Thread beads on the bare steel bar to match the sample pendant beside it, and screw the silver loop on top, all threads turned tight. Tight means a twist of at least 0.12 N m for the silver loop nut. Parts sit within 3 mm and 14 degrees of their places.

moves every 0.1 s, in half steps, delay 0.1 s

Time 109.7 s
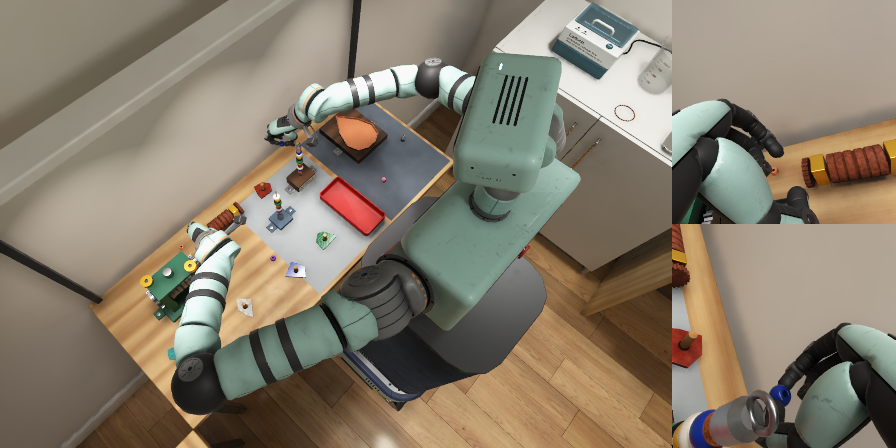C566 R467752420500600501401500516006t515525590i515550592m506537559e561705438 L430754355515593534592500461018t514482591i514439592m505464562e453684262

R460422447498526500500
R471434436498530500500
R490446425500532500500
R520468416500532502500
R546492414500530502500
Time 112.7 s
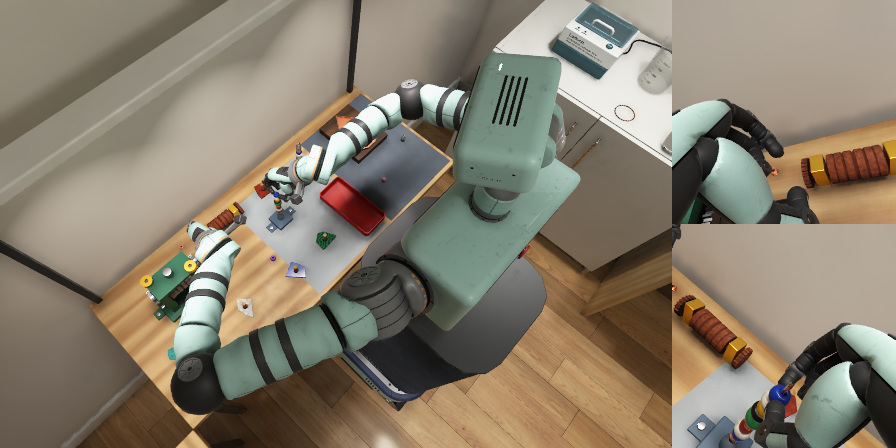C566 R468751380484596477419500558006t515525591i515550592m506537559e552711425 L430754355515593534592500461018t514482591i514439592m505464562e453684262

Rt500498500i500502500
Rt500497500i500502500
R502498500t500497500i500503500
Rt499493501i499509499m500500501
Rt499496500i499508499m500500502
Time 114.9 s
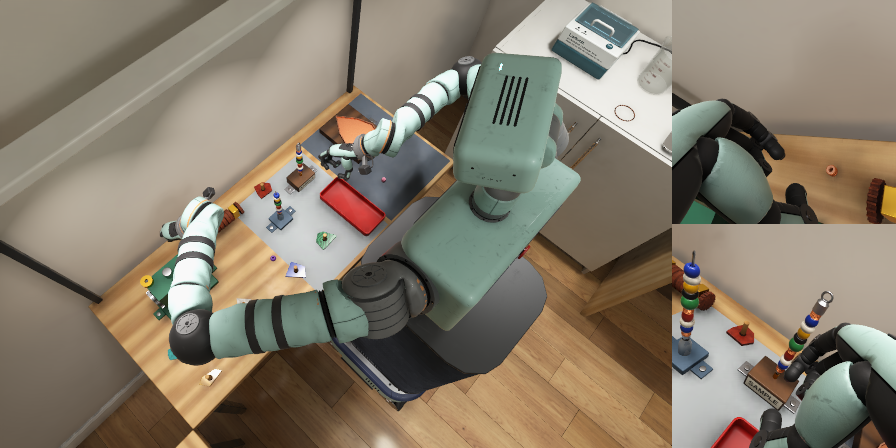C566 R506752402479593471419500558017t514519591i514560591m506537562e596711449 L410763355502599511599496514014t514480590i514443591m505464562e447693286

R525508572 L476552502484470501500i500499500m500500501
R516504549498500500500e537474511 L478552502486474503500
R508500523e517484507 L486550499492482503500
R504498506e504494502 L496542498496492500500
L500524498
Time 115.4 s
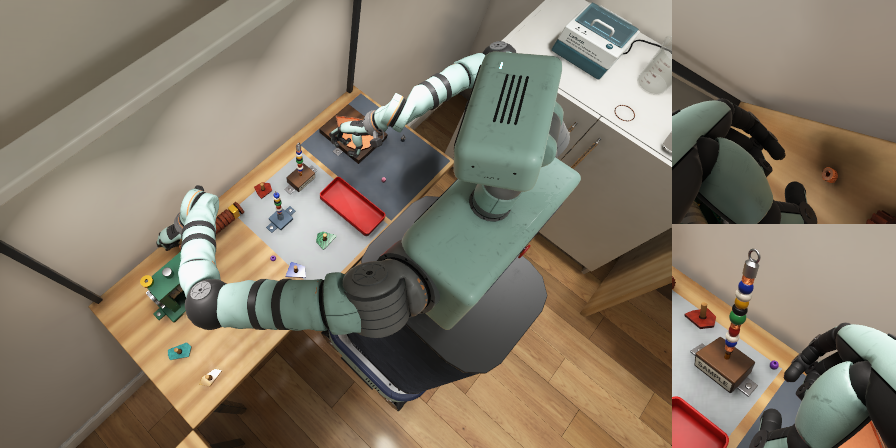C566 R511754416478592469419500558017t514519591i514560591m506537562e605705451 L404777355501600500593499536013t514479591i514442591m505464563e449703299

hold
hold
hold
hold
hold
R500498498
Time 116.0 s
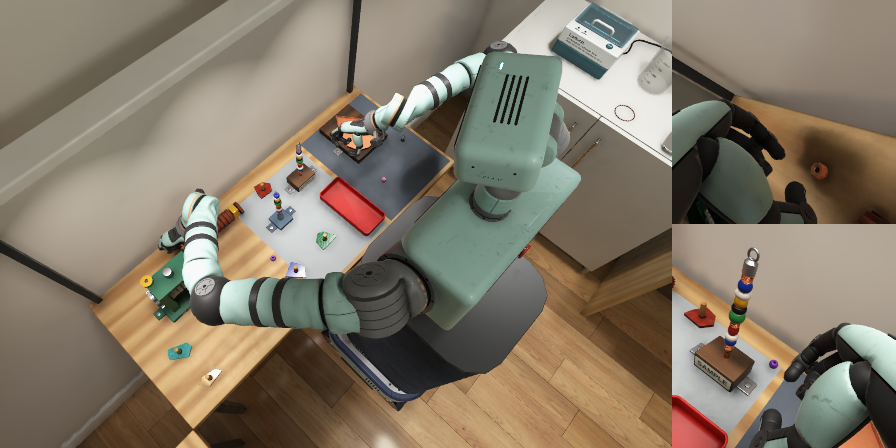C566 R511754416478593469419500558017t514519591i514560591m506537562e605705451 L404779355501600500593500536013t514479591i514442591m505464563e449704300

hold
hold
hold
L498508502500500502500
L494520506
L494526506
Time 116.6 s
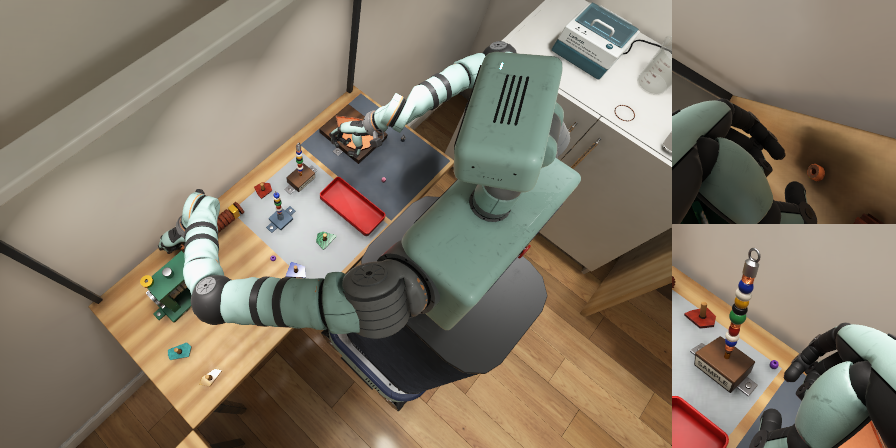C566 R511754416478593469419500558017t514519591i514560591m506537562e605705451 L403782356500600500593500536013t514479591i514442591m505464563e450705302

L496526504
L500520500
L502512498
L502504498
hold
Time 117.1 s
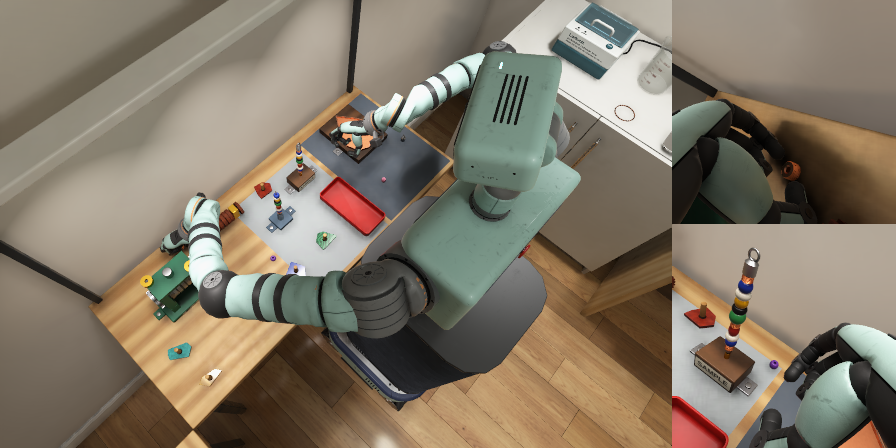C566 R511754416478593469419500558017t514519591i514560591m506537562e605705451 L402787357500600500593500536013t514479591i514442591m505464563e452709304

hold
Lt500498500i500503500
Lt501495500i501505500
hold
Li500505500
Li500505500
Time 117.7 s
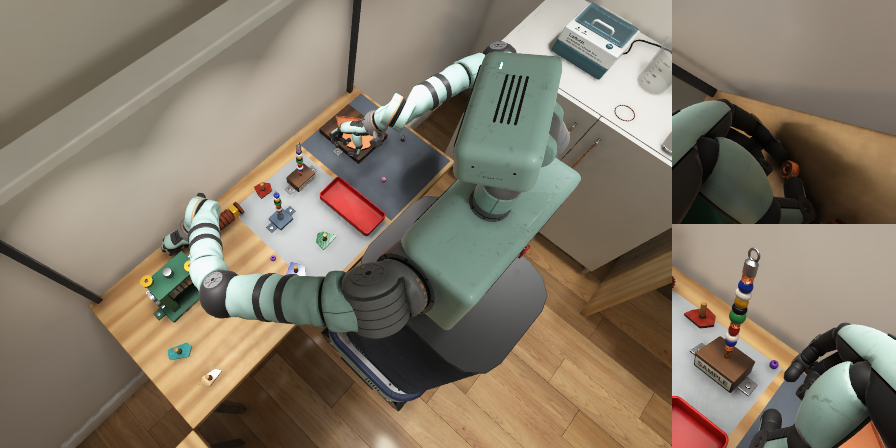C566 R511754416478593469419500558017t514519591i514560591m506537562e605705451 L402787357500600500593500536006t515474591i515447591m505464563e452709304

Lt500499500i501505500
Lt500498500i501505500
Lt500497500i501505500
Lt500500499i500501499m500500499
Lm500500498
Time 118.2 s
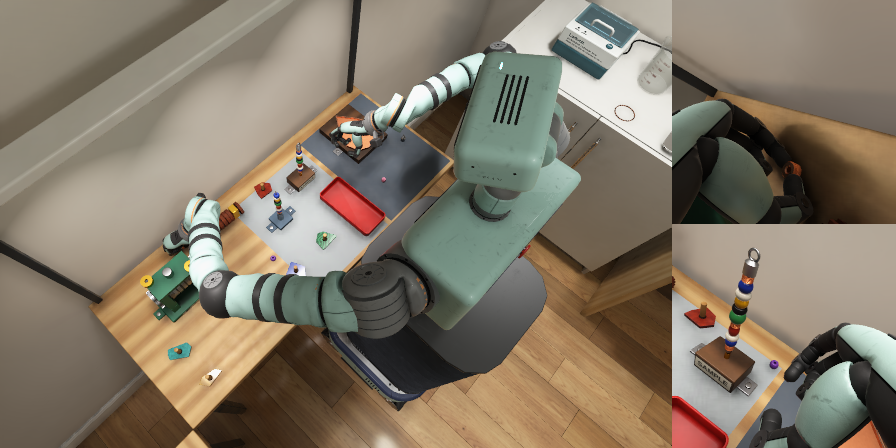C566 R511754416478593469419500558017t514519591i514560591m506537562e605705451 L402787357500600500593500536003t515473591i516452592m505464562e452709304

hold
Lt500498499i500502499m500500498
Li500502500m500500498
hold
hold
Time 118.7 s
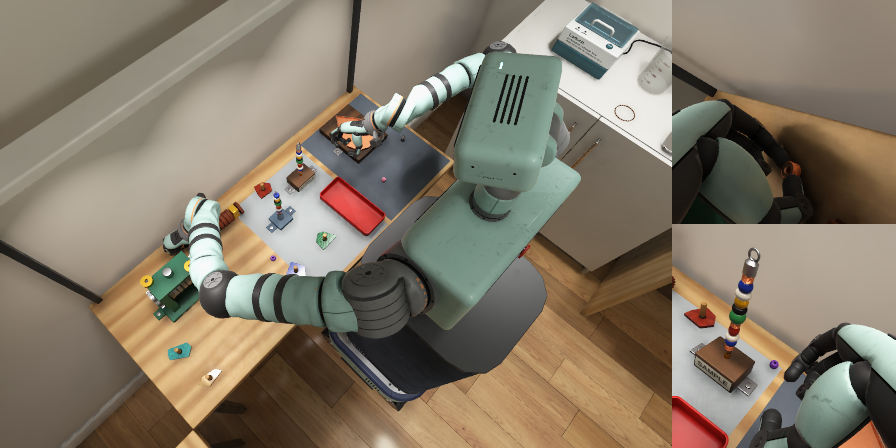C566 R511754416478593469419500558017t514519591i514560591m506537562e605705451 L402787357500600500593500536003t515473590i515452592m506464559e452709304

L502476500
L506450500
L516426503500504500500
L533414506500510500500e480450471
L557422512500520500500
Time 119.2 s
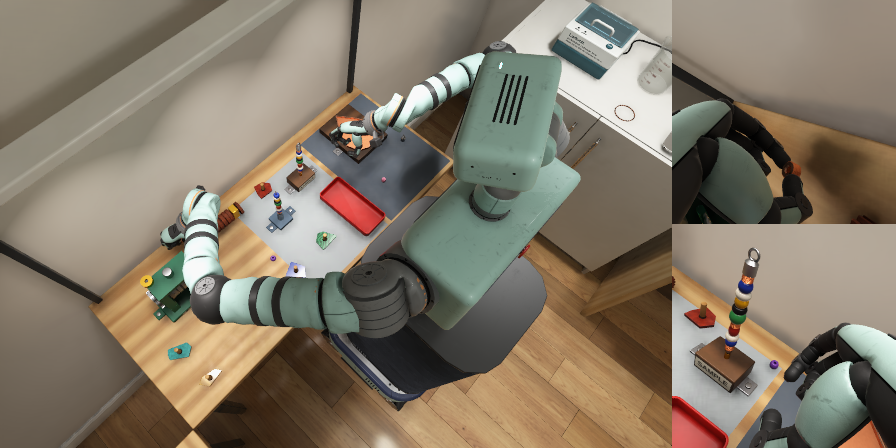C566 R511754416478593469419500558017t514519591i514560591m506537562e605706451 L406773358499600500594501533003t515473590i515452592m506464559e448701299

L580434518500528500500
L588442522500530498500
L592448521498532498500
L594450523498532500500
L594450523500532498500
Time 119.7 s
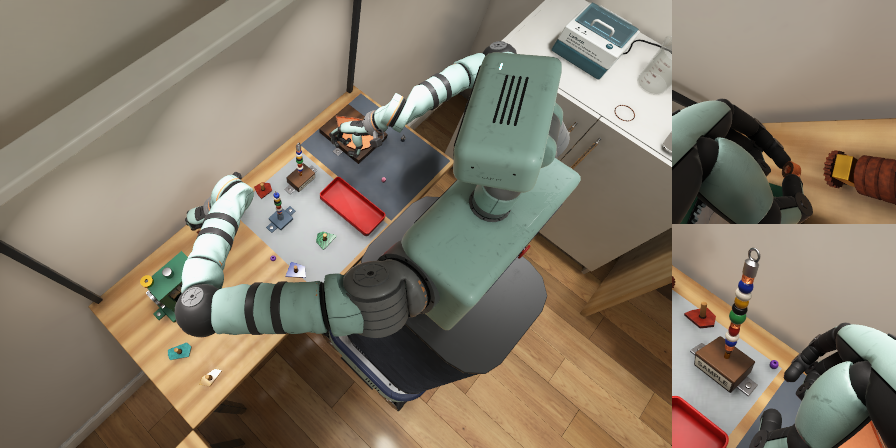C566 R511754416478593469419500558017t514519591i514560591m506537562e605706451 L429758364498600500600502505003t515473590i515452592m506464559e446693293

L594450521500532498500
L592450521500532498500
L594450523500532498500
L594450523500532498500
L588454522500532498500
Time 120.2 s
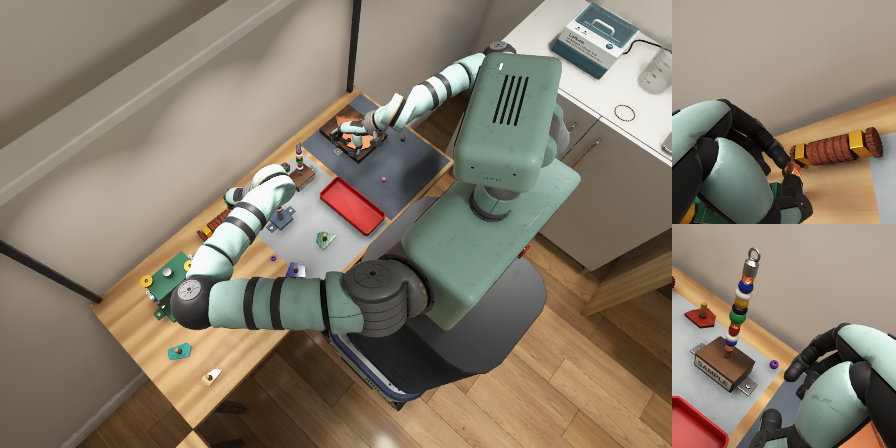C566 R511754416478593469419500558017t514519591i514560591m506537562e605706451 L454745370499600501597501475003t515473590i515452592m506464559e446688297

L580464524500528498500
L560488526500518500500
L536510527498508500500
L515510517
L506502504
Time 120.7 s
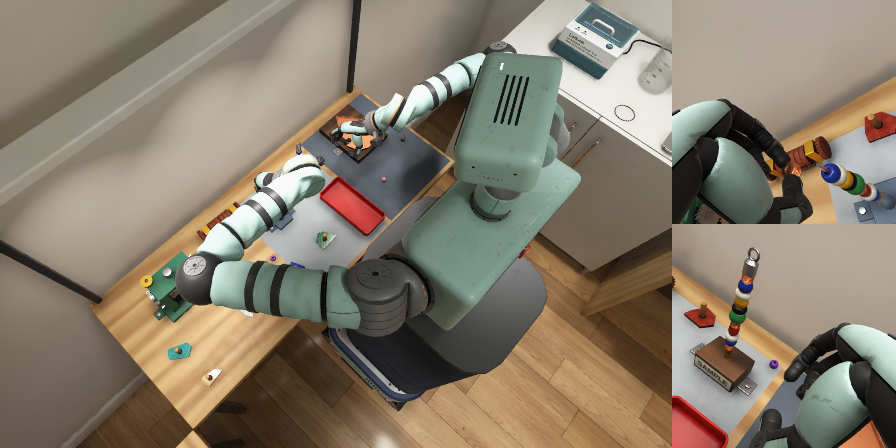C566 R511754416478593469419500558017t514519591i514560591m506537562e605706451 L467743377499600500592501461003t515473590i515452592m506464559e446689307

hold
hold
hold
hold
L502498506
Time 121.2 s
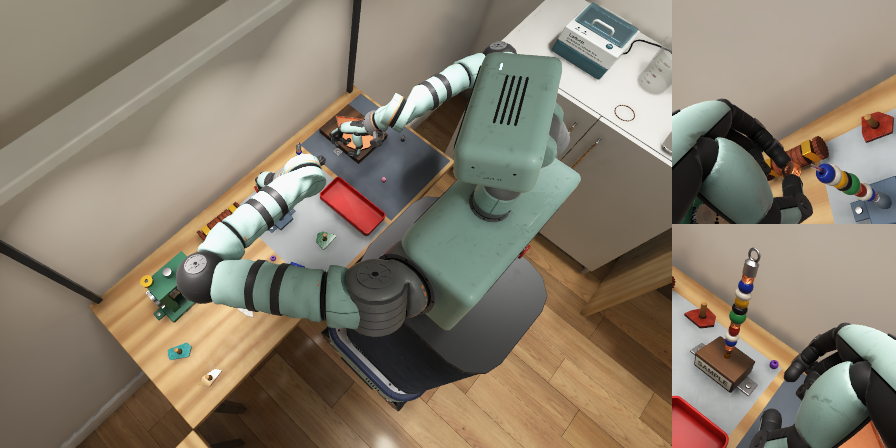C566 R511754416478593469419500558017t514519591i514560591m506537562e605706451 L467743377499600500592500461003t515473590i515452592m506464559e446689307

L505498512
L505500510
L502502506
L502504502
L502504498
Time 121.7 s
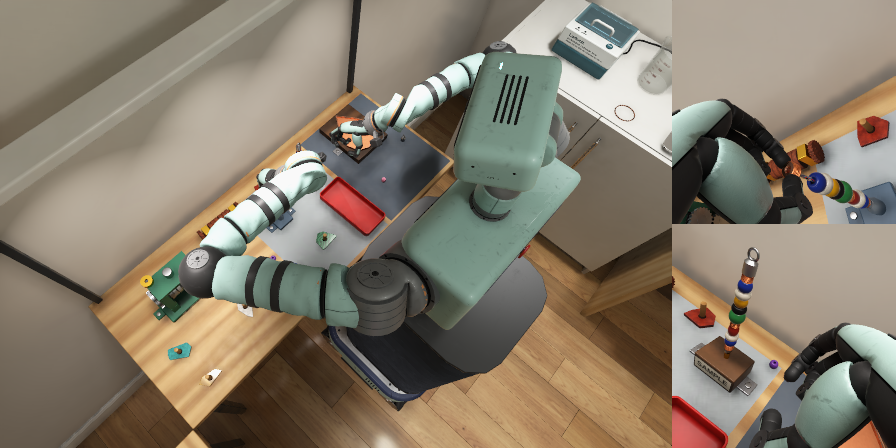C566 R511754416478593469419500558017t514519591i514560591m506537562e605706451 L468744379499600500592500461003t515473590i515452592m506464559e447690309

L502506498
L502510498
L502512498
L502512498504500498500
L502510498516500493500
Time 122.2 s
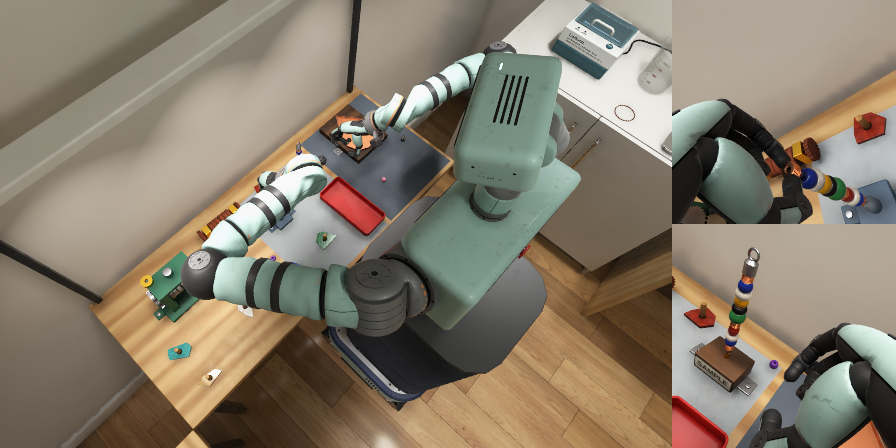C566 R511754416478593469419500558017t514519591i514560591m506537562e605706451 L468747379500600501592500461003t515473590i515452592m506464559e447693308

L500506498529500488500
L500502496535500485500e497516438
L502500496533500486500t500499500
L502498498521502492500i500501500
Lt500501500i500499500
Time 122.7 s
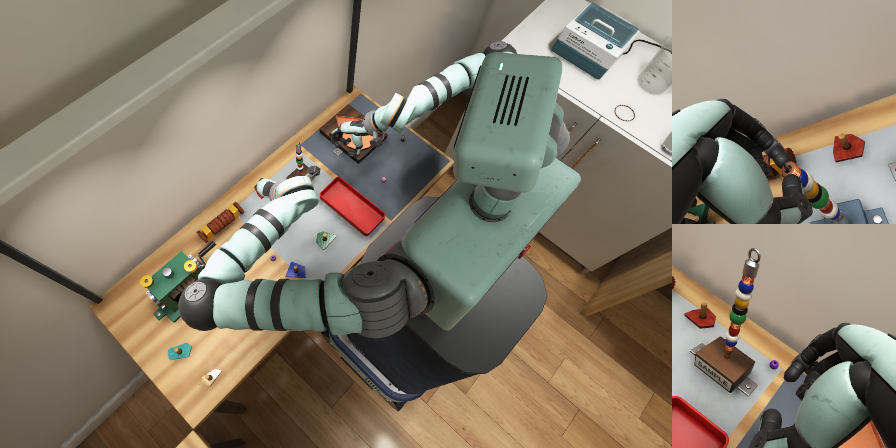C566 R511754416478593469419500558017t514519591i514560591m506537562e605706451 L468748379511596526592500461003t515473590i515452592m506464559e447697295

L502498500t500502500i500498500
Lt500502500i500498500
Lt500503500i500497500
Lt500506501i499492500m500500501
Lt500504500m500500502
